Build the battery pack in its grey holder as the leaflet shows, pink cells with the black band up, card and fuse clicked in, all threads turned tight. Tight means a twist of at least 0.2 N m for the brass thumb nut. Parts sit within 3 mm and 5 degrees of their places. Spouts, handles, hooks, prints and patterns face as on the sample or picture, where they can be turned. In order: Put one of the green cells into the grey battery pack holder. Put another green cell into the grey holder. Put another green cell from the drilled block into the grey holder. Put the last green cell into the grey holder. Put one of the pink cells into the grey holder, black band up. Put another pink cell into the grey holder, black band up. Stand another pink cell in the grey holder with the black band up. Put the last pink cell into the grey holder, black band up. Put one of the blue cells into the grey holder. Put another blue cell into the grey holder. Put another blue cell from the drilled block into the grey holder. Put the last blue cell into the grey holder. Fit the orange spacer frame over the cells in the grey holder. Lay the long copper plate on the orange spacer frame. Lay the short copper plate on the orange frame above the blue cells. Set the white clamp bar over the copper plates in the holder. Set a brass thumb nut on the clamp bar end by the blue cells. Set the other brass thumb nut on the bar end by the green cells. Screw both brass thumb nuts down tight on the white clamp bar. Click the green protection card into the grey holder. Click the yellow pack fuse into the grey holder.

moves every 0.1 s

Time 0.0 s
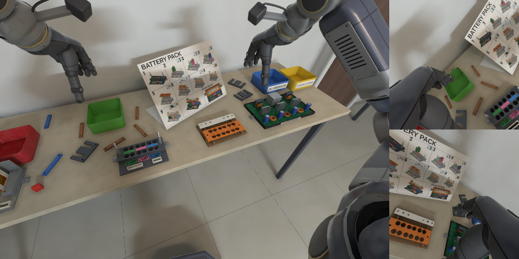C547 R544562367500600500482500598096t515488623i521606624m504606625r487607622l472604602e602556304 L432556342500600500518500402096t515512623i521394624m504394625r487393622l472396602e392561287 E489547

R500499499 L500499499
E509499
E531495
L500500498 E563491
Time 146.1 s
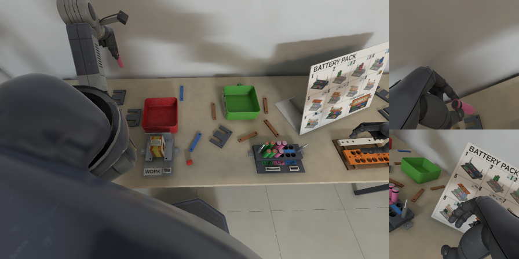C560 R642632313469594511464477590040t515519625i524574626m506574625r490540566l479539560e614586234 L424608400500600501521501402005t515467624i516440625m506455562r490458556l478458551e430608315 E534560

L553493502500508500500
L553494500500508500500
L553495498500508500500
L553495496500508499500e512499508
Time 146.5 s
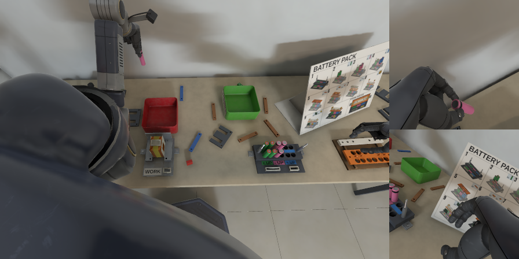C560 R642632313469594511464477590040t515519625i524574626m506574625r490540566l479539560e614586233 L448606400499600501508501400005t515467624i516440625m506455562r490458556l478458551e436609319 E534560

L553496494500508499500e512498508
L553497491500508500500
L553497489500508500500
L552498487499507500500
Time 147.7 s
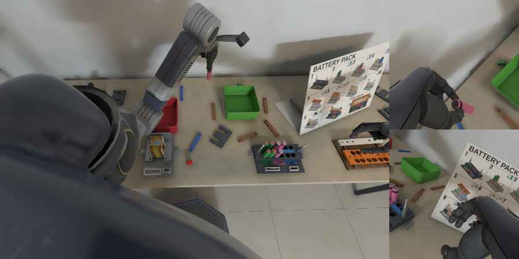C560 R642633312468594511464477590040t515519625i524574626m506574625r490540566l479539560e614586233 L516607377500600501477501403005t515467624i516440625m506455562r490458556l478458551e459610324 E534560

L544504470499505500500
L544505469499505499500
L543505468500505499500
L541506466500505500500e521498499
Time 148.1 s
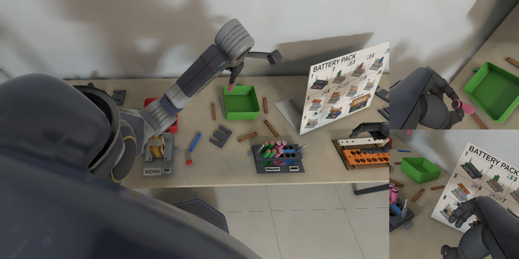C560 R642633312468594511464477590040t515519625i524574626m506574625r490540566l479539560e613586233 L535609363500600500469500405005t515467624i516440625m506455562r490458556l478458551e469610324 E534560

L539507465500505500500e521497499
L538507465500504500500
L538507464500504499500
L538507462500504499500
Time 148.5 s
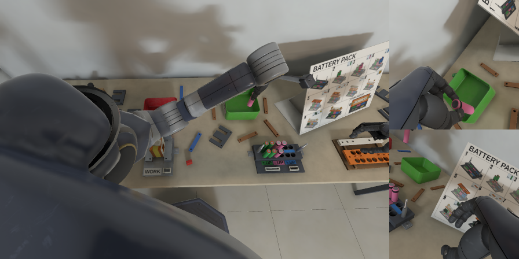C560 R642633312468594511464477590040t515519625i524574626m506574625r490540566l479539560e613586233 L553613348500600500463500407005t515467624i516440625m506455562r490458556l478458551e479609322 E534560

L537507462500504500500
L536507462500504500500t503486495i502513496r500499500
L536508461500504499500e526493493
L536508462500504499500
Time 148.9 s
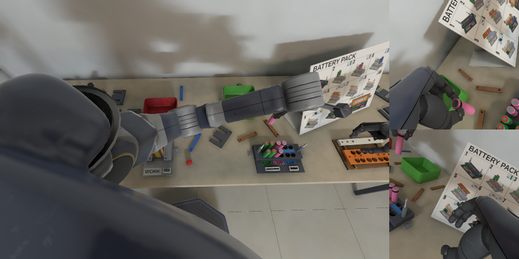C560 R642633313468594511464477590040t515519625i524574626m506574625r490540566l479539560e613586234 L569616331500600500458500409005t516467624i515439626m506455562r490457556l478458551e491607318 E534560

L535508463499504500500
L535510463499504500500
L533514465500504499500
L524526473t500487496
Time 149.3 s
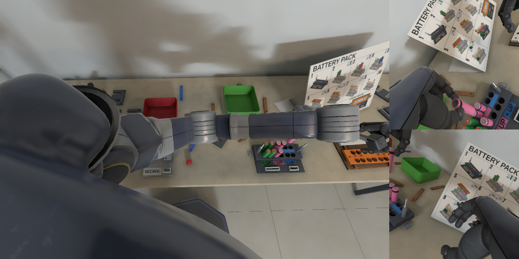C560 R642632313468594512464477590040t515519625i524574626m506574625r490540566l479539560e613586234 L585622315500600500453500412005t517466624i515439626m506455562r490457556l478458551e502604312 E534560

L514537483500502499500
L504544493e491511493
L498545500
L496535502
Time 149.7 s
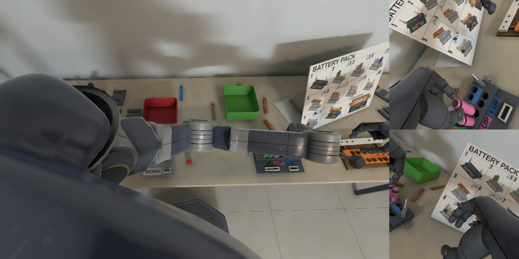C560 R642633313468594511464477590040t515519625i524574626m506574625r490540566l479539560e613586234 L587642312500600500452500412005t516467624i515439626m506455562r490457556l478458551e500609308 E534560

L497522500
L498509500
hold
hold
hold
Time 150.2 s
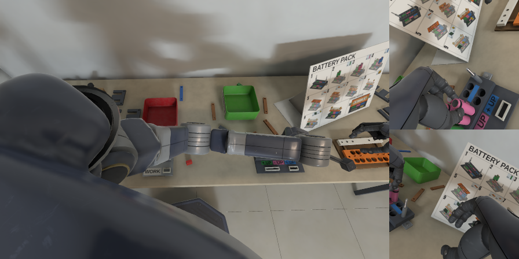C560 R642633313468594511464477590040t515519625i524574626m506574625r490540566l479539560e613586234 L587646313500600500452500413005t516467624i515439626m506455562r490457556l478458551e498611307 E534560

hold
hold
L498499500
L497499500
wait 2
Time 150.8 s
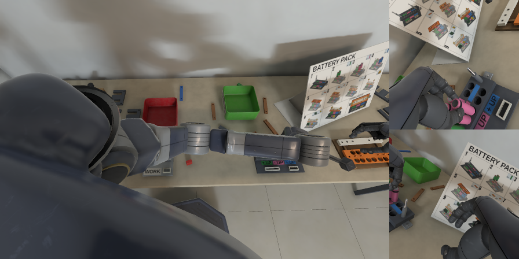C560 R642633313468594511464477590040t515519625i524574626m506574625r490540566l479539560e613586234 L586646313500600500452500413005t516467624i515439626m506455562r490457556l478458551e497611307 E534560

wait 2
L498500499501500500500
L498501499502500500500t500488496i502515495
L498501499502500499500
L498500499502500499500
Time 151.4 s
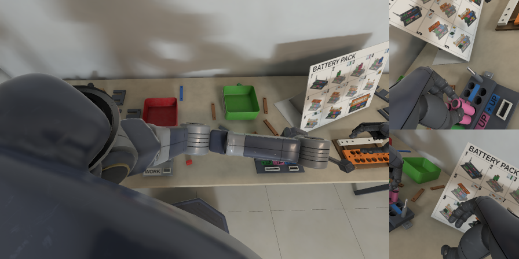C560 R642633313468594511464477590040t515519625i524574626m506574625r490540566l479539560e613586234 L586646313501600502452502413005t515467624i515439626m506455562r490457556l478458551e497612306 E534560

L498500499502500499500
L498501499
L499503500
L499504501
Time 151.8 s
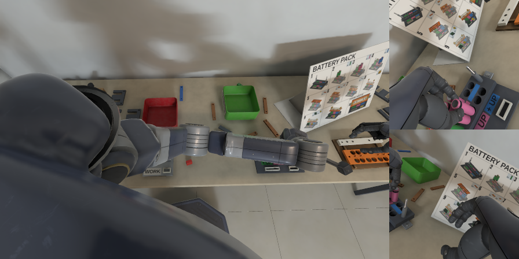C560 R642633313468594511464477590040t515519625i524574626m506574625r490540566l479539560e613586234 L586647313501600504452504413005t515467624i515440625m506455562r490457556l478458551e497612306 E534560

L499505500
L498505500
L498504499
L498504500
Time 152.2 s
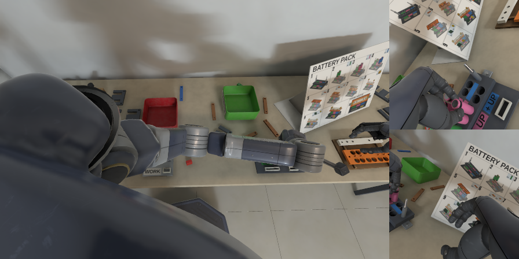C560 R642633313468594511464477590040t515519625i524574626m506574625r490540566l479539560e613586234 L586650313502600504452504413005t515467624i515440625m506455562r490457556l478458551e496613306 E534560

L499505500
L499504499
hold
hold
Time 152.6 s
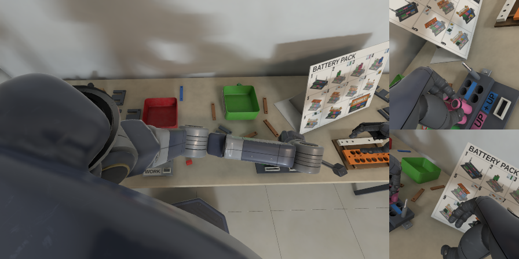C560 R642633313468594511464477590040t515519625i524574626m506574625r490540566l479539560e613586234 L586651313502600504452504413005t515467624i515440625m506455562r490457556l478458551e496613305 E534560

L498500500
hold
Lt500493499i501507498
L499499500t499500500i500501500
Lt500501500i500498500
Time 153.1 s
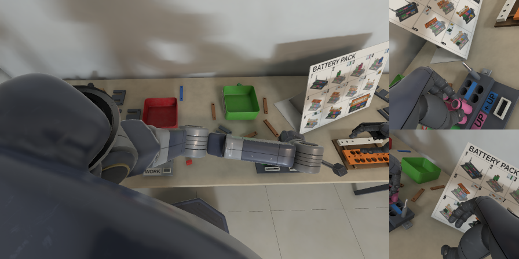C560 R642633313468594511464477590040t515519625i524574626m506574625r490540566l479539560e613586234 L586651313502600504452504413007t515468624i515439626m506455562r490457556l478458551e496613305 E534560

L498499500t500502500i500497500
L498493500t501502500i500497500
L498483500t500502500
L498471501t500501500i499498500m500500502r500501502l500501501
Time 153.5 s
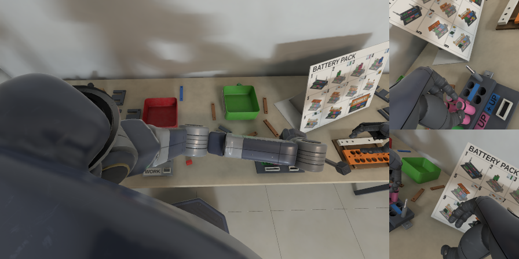C560 R642633313468594511464477590040t515519625i524574626m506574625r490540566l479539560e613586234 L586646313501600503452504413010t515470624i515436626m506455562r490457556l478458551e496613306 E534560

L496460503501499500500t500501500i500499500m500503504r500501504l501503503e509489510
L489457510501498500500m500500506l501502505e505489513
L479464521500497500500m500501508r500501507l500501504e494495514
L472473531500495500500t500501500m500500507r500501505l500500502e486500514
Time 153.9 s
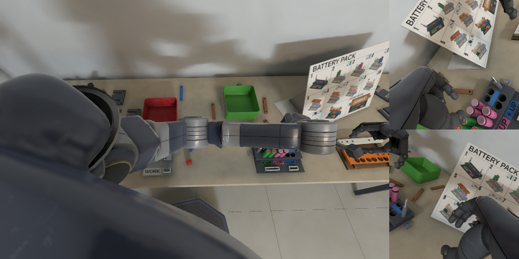C560 R642633313468594512464477590040t515519625i524574626m506574625r490540566l479539560e613586234 L580630320502600504455505411011t515471624i515435626m507456570r490459562l478461555e496609311 E534560

L467478536500494500500r500501504l500499503e482502514
L465481537500494500500r500500502e480502513
L465482537500495500500m500500502r500500502l500500503
L466482537500495500500
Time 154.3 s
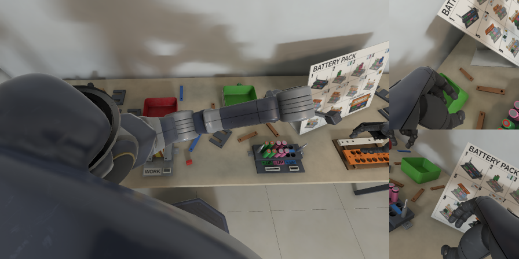C560 R642632313468594511464477590040t515519625i524574626m506574625r490540566l479539560e613586233 L567622334502600504462505408011t515472624i515435626m507457573r490459565l478460558e488610316 E534560

L465482537500494501500
L464482537500494501500
L464482537500494500500l501500501e481496512
L463484536500494500500e481496512
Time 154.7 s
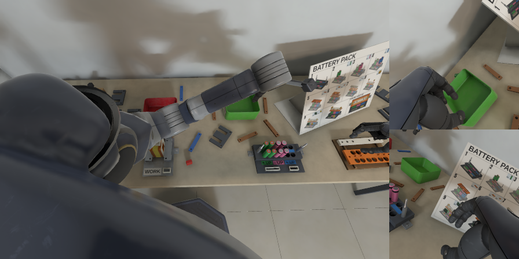C560 R642633313468594512464477590040t515519625i524574626m506574625r490540566l479539560e613586234 L550614353501600504471504404011t515472624i515435626m507457574r490459566l479461559e480610321 E534560

L461484534500494500500e481497510
L460485533500494500500e482497508
L459486533501493500500e482497507
L458487532501493500500e481497507
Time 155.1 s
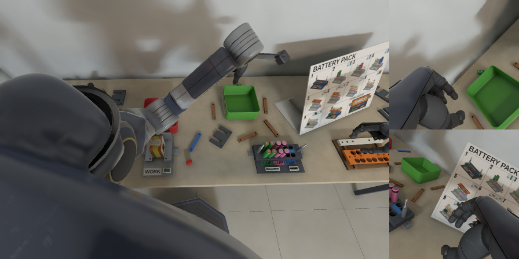C560 R642633312468594511464477590040t515519625i524574626m506574625r490540566l479539560e613586233 L533608368501600504481505402011t515472624i515435626m507457574r490459566l479461560e471609324 E534560

L457488530500494500500e481496507
L455489529500494500500
L454490528500493500500
L454492526500493500500
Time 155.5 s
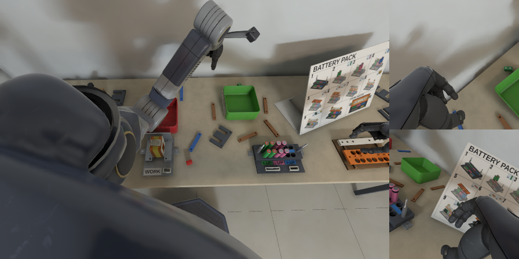C560 R642633312468594511464477590040t515519625i524574626m506574625r490540566l479539560e614586233 L514603381501600504491504401011t515472624i515435626m507457574r490459566l479461560e463608326 E534560

L453493524500493501500
L451494523500493501500
L450496521500493500500e478497501
L450498519500493500500t500502500i500499499
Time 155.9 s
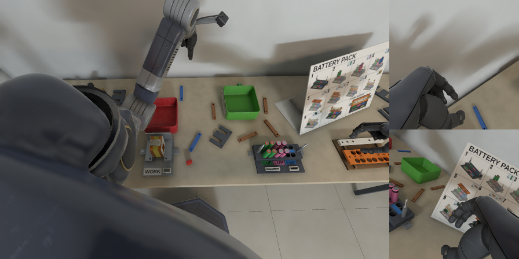C560 R642633312468594511464477590040t515519625i524574626m506574625r490540566l479539560e614586233 L492601391500600503501503400011t515472624i515435626m507457574r490459566l479461560e454607327 E534560

L449498518500493500500
L448499516500493500500
L448501513500493500500
L448503511500493500500
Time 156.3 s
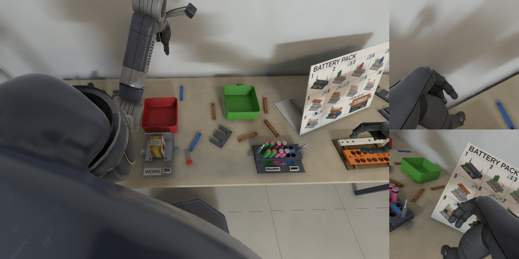C560 R642632312468594511464477590040t515519625i524574626m506574625r490540566l479539560e614586233 L470601398500600503512503401013t515473624i516434625m507457574r490459566l479461560e446607325 E534560

L447504510500493500500e481500493
L447505508500494500500e481500492
L447507506500493501500e484500492
L447508504500493500500
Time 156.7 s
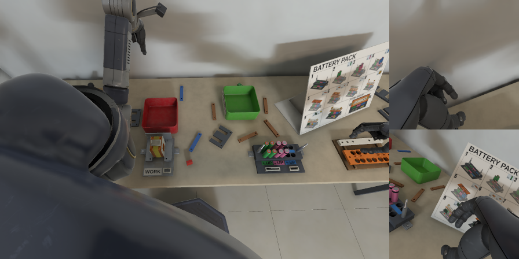C560 R642633312469594511464477590040t515519625i524574626m506574625r490540566l479539560e614586233 L447604402499600502522503403013t515474624i516434625m507457574r490459566l479461560e438607322 E534560

L447509502500494500500
L448510500500494500500
R499499499 L448511498500494500500
L448512497500494500500
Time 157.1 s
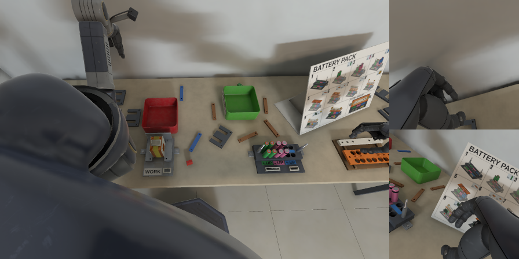C560 R642633313468594511464477590040t515519625i524574626m506574625r490540566l479539560e614586234 L423609402500600502531502405013t515474624i516434625m507457574r490459566l479461560e432608317 E534560

L448513496500494501500
L448513494500493501500
L449514493500494500500e486499491
L450515492500494500500e486498491
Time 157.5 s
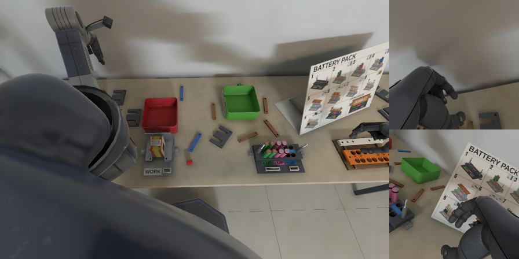C560 R642632313468594511464477590040t515519625i524574626m506574625r490540566l479539560e614586234 L400616400500600501540501408013t515474624i516434625m507457574r490459566l479461560e427608314 E534560

L450516490500494500500
L450516490500494500500
L450516490500495500500
L450516489500495500500
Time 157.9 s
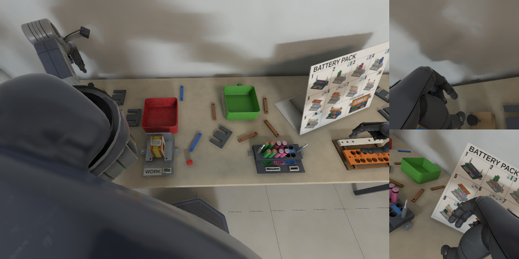C560 R642632313469594511464477590040t515519625i524574626m506574625r490540566l479539560e614586234 L378623397500600500547500412013t515474624i516434625m507457574r490459566l479461560e422606311 E534560

L451517489500494500500
L451517490500494501500
L452517490500495501500
L460522491500495500500
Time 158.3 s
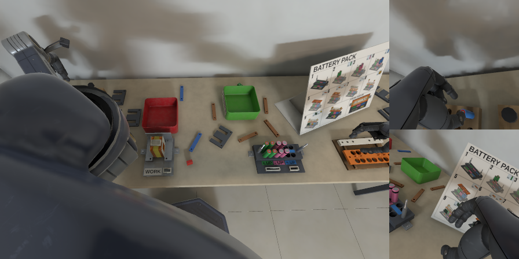C560 R642632313469594511464477590040t515519625i524574626m506574625r490540566l479539560e614586234 L357632393500600500554500416013t515474624i516434625m507457574r490459566l479461560e416601311 E534560

L473530494
L486530496500498501500
L496523498
L500514499
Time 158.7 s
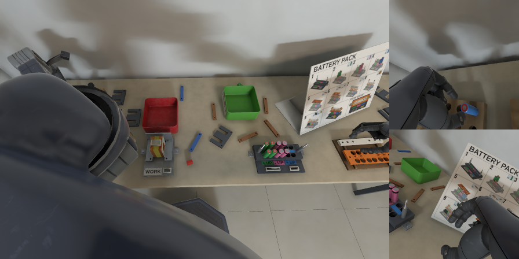C560 R642632313469594511464477590040t515519625i524574626m506574625r490540566l479539560e614586234 L352643392500600499557499418013t515474624i516434625m507457574r490459566l479461560e415600311 E534560

L501505499
hold
hold
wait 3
L502499498
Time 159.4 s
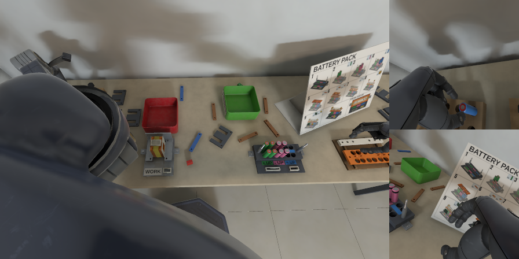C560 R642632313469594511464477590040t515519625i524574626m506574625r490540566l479539560e614586234 L352644392500600500557500418013t515474624i516434625m507457574r490459566l479461560e415601311 E534560

hold
hold
hold
L500506499
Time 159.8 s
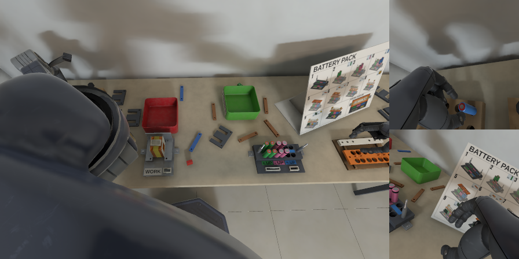C560 R642632313469594511464477590040t515519625i524574626m506574625r490540566l479539560e614586234 L352645392500600500557500418013t515474624i516434625m507457574r490459566l479461560e415601310 E534560

L500513499t500496500i499502500
L500514499t500495500i500503500
L500511499501501500500
L500506498t500496500i500503500
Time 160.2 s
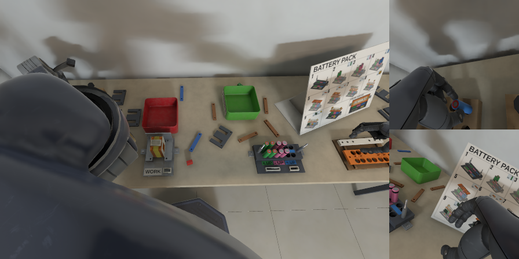C560 R642632313469594511464477590040t515519625i524574626m506574625r490540566l479539560e614586234 L352651391500600500556500417008t515469624i516436625m507457574r490459566l479461560e416602310 E534560

Lt500497500i500503500
L500499499t500497500
Lt500499500i500501500
Lt501494498i501506498m500500499r500500498l500500499
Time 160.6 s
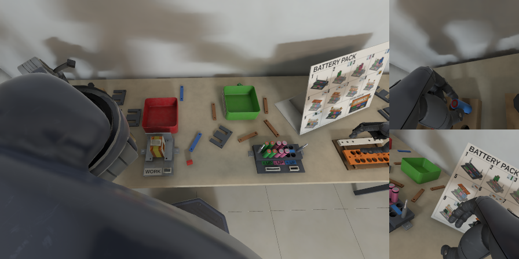C560 R642632313469594511464477590040t515519625i524574626m506574625r490540566l479539560e614586234 L352651392500600500556500417006t515468624i515437625m507457574r490459566l479461560e416602310 E534560

Lt501489496i502511496m500500497r500500497l500500497
Lt501487496i502513496
Lt501487496m500500497r500500497
Lm500500497r500500497l501499498
Lm500500497l501499498
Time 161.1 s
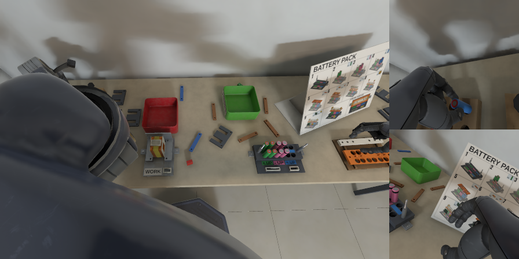C560 R642632313469594511464477590040t515519625i524574626m506574625r490540566l479539560e614586234 L352651391500600500556500417004t515467624i516439625m507457570r490460562l479460557e416602310 E534560

L500497498m500500497r500500497l501499498
L500488499m500500497l500500498
L500476499m500500497r500500497l500500498
L500462499e493494500
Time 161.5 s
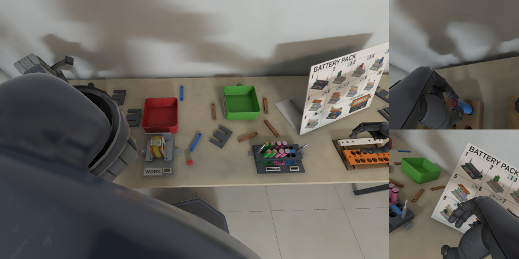C560 R642632313469594511464477590040t515519625i524574626m506574625r490540566l479539560e614586234 L352646391500600500556500417004t515467624i516439625m507457567r490460559l479460554e416602310 E534560

L501452499m500500497r500499497l500500498
L507449500
L515452503500502500500
L529465507500505500500m500499499r499499499l500499499
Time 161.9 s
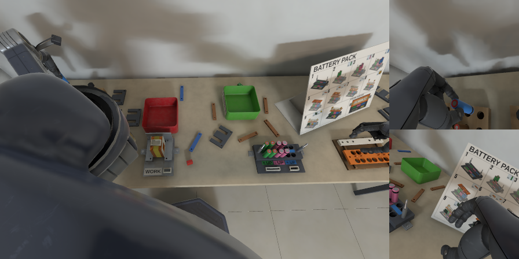C560 R642632313469594511464477590040t515519625i524574626m506574625r490540566l479539560e614586234 L355625392500600501555501416004t515466624i516439625m507457564r490459557l479460552e413598311 E534560

L542477511500506499500
L549487513499507499500
L552492513499508500500
L552494513500508500500
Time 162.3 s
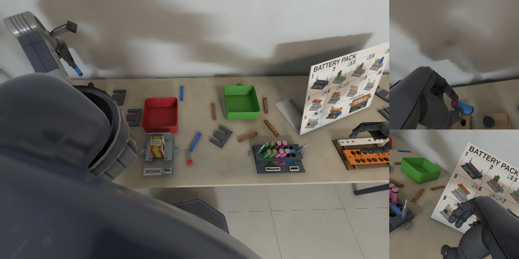C560 R642632313469594511464477590040t515519625i524574626m506574625r490540566l479539560e614586234 L376618398500600500546500411004t515466624i516439625m507456563r490458556l478459551e419602313 E534560

L552495512500508499500e513508503
L552495511500508499500e512506504
L553495510500508500500e514506505
L554495509500507500500e515506506
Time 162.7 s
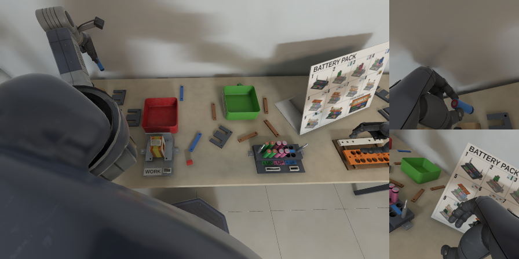C560 R642632313469594511464477590040t515519625i524574626m506574625r490540566l479539560e614586234 L396617403500600500536500407004t515466624i516439625m507456563r490458556l478459551e425606315 E534560

L553495507500507499500
L553495505500507499500
L554496504500507500500
L554496502500507500500
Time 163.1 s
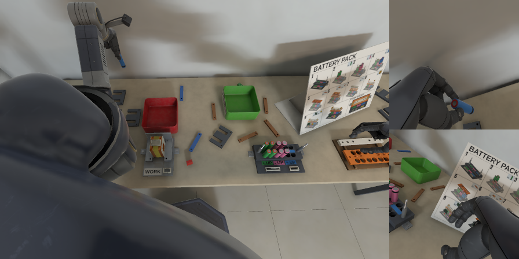C560 R642632313469594511464477590040t515519625i524574626m506574625r490540566l479539560e614586234 L423615406500600500525500403004t515466624i516439625m507456563r490458556l478459551e431608317 E534560

L554496501500507499500
L554497499500506499500
L553497497500506500500e513501505
L553497495500506500500
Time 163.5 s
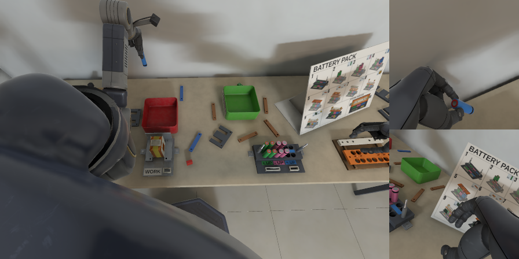C560 R642632313469594511464477590040t515519625i524574626m506574625r490540566l479539560e614586233 L444614407500600500516500401004t515466624i516439625m507456563r490458556l478459551e438609319 E534560

L553497493500506499500
L553498492500506499500
L553498490500505500500
L553499488500505500500
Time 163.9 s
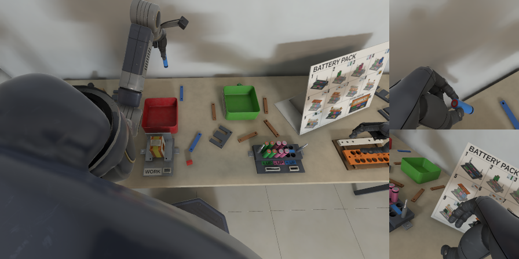C560 R642633313469594511464477590040t515519625i524574626m506574625r490540566l479539560e614586233 L470613403500600500507500400004t515466624i516439625m507456563r490458556l478459551e445610321 E534560

L552499486500505500500
L551499484500504500500e516499506
L551500482500504499500e516498506
L550500480500504499500
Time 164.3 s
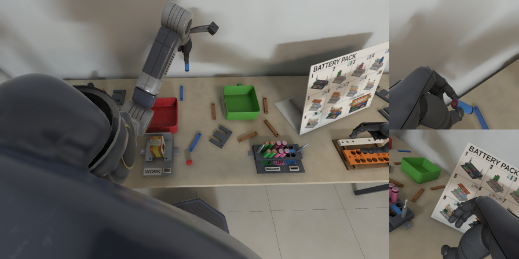C560 R642632313468594511464477590040t515519625i524574626m506574625r490540566l479539560e614586233 L494613396500600500500500400004t515466624i516439625m507456563r490458556l478459551e453610323 E534560

L549500479500504500500
L549501477500503500500
L548501476500503500500
L547501474499503500500
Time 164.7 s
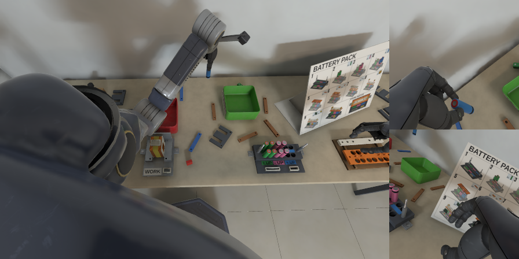C560 R642632313468594511464477590040t515519625i524574626m506574625r490540566l479539560e614586233 L516614387500600500495500400004t515466624i516439625m507456563r490458556l478459551e463610324 E534560

L546501472500502499500e522495503
L545502470500502499500
L544502470500502500500
L543503469500502500500
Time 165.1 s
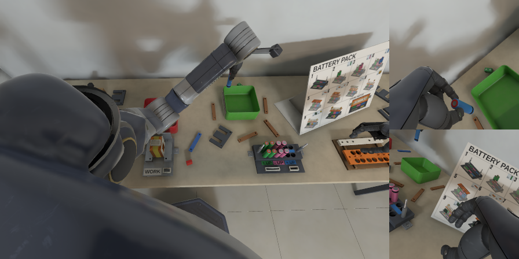C560 R642633313468594511464477590040t515519625i524574626m506574625r490540566l479539560e614586233 L536615374500600500492500400004t515466624i516439625m507456563r490458556l478459551e473608325 E534560

L542503467
L541503466500501500500
L540503465e528492496
L539503464500501499500e528491495
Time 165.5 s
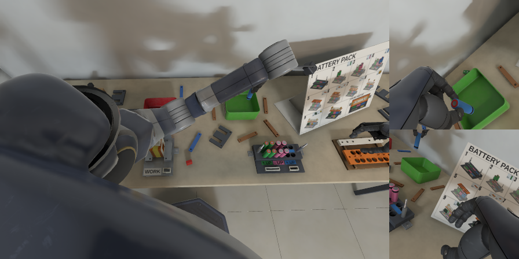C560 R642633313468594511464477590040t515519625i524574626m506574625r490540566l479539560e613586233 L555617359500600500490500400004t515466624i516439625m507456563r490458556l478459551e485606322 E534560

L539503463
L538504463
L538503463499501500500
L538503463
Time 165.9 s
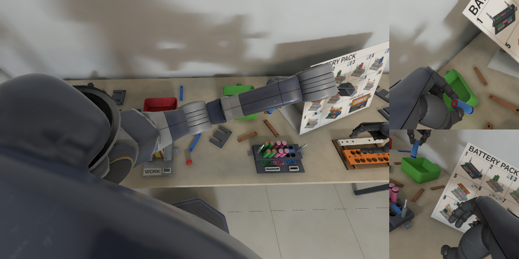C560 R642633313468594511464477590040t515519625i524574626m506574625r490540566l479539560e613586233 L573618343500600500489500401004t515466624i516439625m507456563r490458556l478459551e499602317 E534560

L538504463
L536506463
L533510465
L525523473e517494483
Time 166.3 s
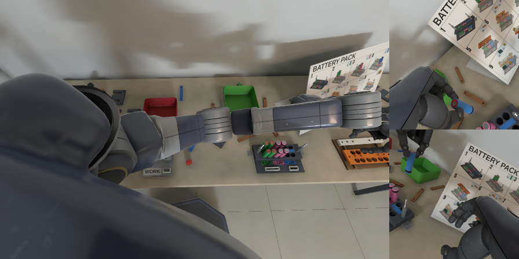C560 R642633313468594511464477590040t515519625i524574626m506574625r490540566l479539560e613586234 L589622327499600500489499401004t515466624i516439625m507456563r490458556l478459551e512597308 E534560

L515535482e507502487
L505543491500501499500e498510490
L499544497e493513493
L496535499
